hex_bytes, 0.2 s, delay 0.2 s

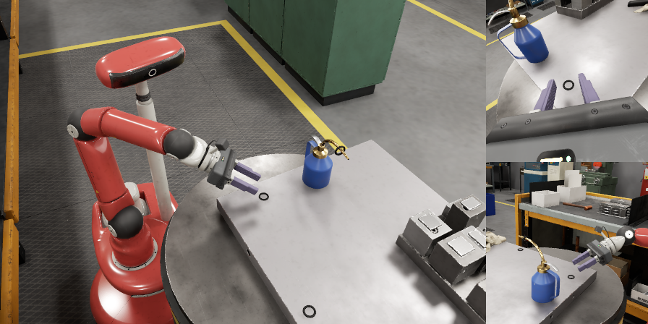R 29 754 747, 87 46 -16, -16 -5 -99, 44. Camera 1706, 0 67 74, 100 0 0

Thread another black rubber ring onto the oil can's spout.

7F78018068008008009A9
